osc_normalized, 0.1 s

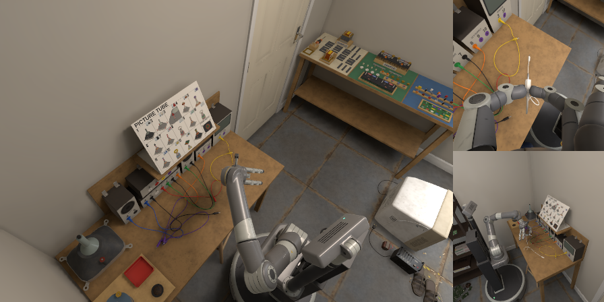R 471 -57 268, 23 -54 -81, -87 -48 7, 4, tips 0 -16 158, 30 126 156, 0 11 161, -30 127 155. Camera 117 593 1460, 33 -49 -81, -77 -63 7

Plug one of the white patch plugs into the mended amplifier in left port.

[0.010, 0.119, 0.050, 0.008, -0.007, 0.061, 1.00, 0.000, 0.000, 0.000, 0.000, 0.000, 0.000, 0.000, 0.000, 0.000, 0.000, 0.000, 0.000]
